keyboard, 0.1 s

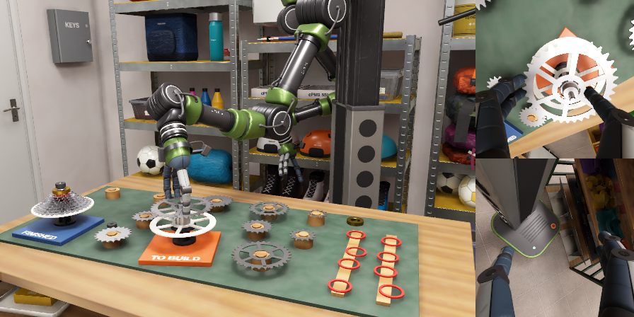R 218 508 1703, 8 82 -56, -58 -42 -70, 126, tips 0 -75 146, 12 74 147, -12 74 147. L -145 339 944, -1 100 2, 41 2 -91, 89, tips 0 54 146, 12 -52 146, -12 -52 146. Base. Camera 1352, 0 24 97, 100 2 0

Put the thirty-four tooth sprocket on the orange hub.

L> f6 x16
